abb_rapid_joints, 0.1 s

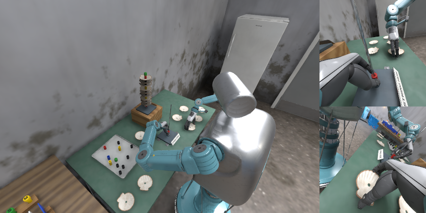R joints 64 67 -84 104 109 -49 -64, 385 -250 15, -12 3 -99, 11 99 2, 86, tips 15 -5 125, 24 96 125, 7 96 125. L joints 65 24 -74 84 89 -49 -2, 463 -34 56, -40 -30 -87, -56 83 -3, 5, tips 15 -33 124, 16 -61 126, 7 -45 65. Torso joints 248. Base. Camera 5 625 930, 51 -60 -61, -74 -67 4
T_ROB_R: MoveAbsJ [63.9,66.7,-84.0,103.7,109.4,-48.8,-63.5], vmax, fine, tool0;
T_ROB_R: g_MoveTo 86.3;
T_ROB_R: Set_thumb [15.0,-5.2,125.1];
T_ROB_R: Set_index [24.0,96.3,125.2];
T_ROB_R: Set_middle [6.7,96.0,125.2];
T_ROB_L: MoveAbsJ [64.8,23.6,-74.2,84.1,89.2,-48.6,-2.2], vmax, fine, tool0;
T_ROB_L: g_MoveTo 5.0;
T_ROB_L: Set_thumb [15.3,-32.8,124.3];
T_ROB_L: Set_index [15.7,-60.9,125.5];
T_ROB_L: Set_middle [6.6,-44.7,64.9];
Set_torso [248.4];
Set_base [0.0,0.0,0.0];

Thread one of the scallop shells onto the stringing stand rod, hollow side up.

T_ROB_R: MoveAbsJ [63.9,66.4,-84.3,103.5,108.9,-48.9,-63.0], vmax, fine, tool0;
T_ROB_R: g_MoveTo 71.8;
T_ROB_R: Set_thumb [15.7,6.5,127.4];
T_ROB_R: Set_index [23.0,86.2,126.5];
T_ROB_R: Set_middle [6.6,93.3,125.2];
T_ROB_L: MoveAbsJ [64.8,23.4,-74.9,83.3,89.6,-47.8,-2.9], vmax, fine, tool0;
T_ROB_L: g_MoveTo 6.8;
T_ROB_L: Set_thumb [15.3,-30.9,124.3];
T_ROB_L: Set_index [15.8,-61.3,125.6];
T_ROB_L: Set_middle [6.6,-44.7,64.5];
